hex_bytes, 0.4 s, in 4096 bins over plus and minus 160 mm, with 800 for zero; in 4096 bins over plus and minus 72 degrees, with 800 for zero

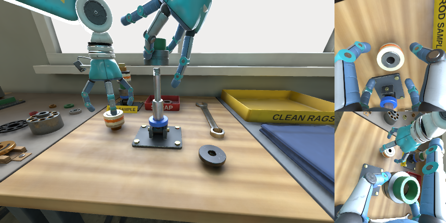R -32 -6 267, -62 71 32, 46 0 89, 47, tips 0 -7 123, 83 0 119, 0 53 123, -76 0 122. L -166 131 340, -1 100 0, -46 0 89, 90, tips 0 51 123, 51 0 123, 0 -52 123, -51 0 123. Base. Camera 211, 0 41 91, 100 0 0

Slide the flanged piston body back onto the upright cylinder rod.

605809A0D800800800BE18008008008008008008008008008008008008088068D8800800800491800800800800800800800800800800800800800800800
